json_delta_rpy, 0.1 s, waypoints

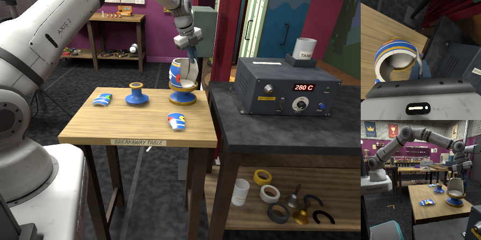R 560 -567 186, 8 -33 -94, 23 -91 34, 7. Camera -360 -228 465, 82 -26 -52, -28 -96 4

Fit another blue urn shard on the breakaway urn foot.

{"arm": {"position": {"x": 2.5, "y": 1.4, "z": -2.0}, "rotation": {"roll": -0.3, "pitch": 0.4, "yaw": 3.0}, "grip": 0.04}}
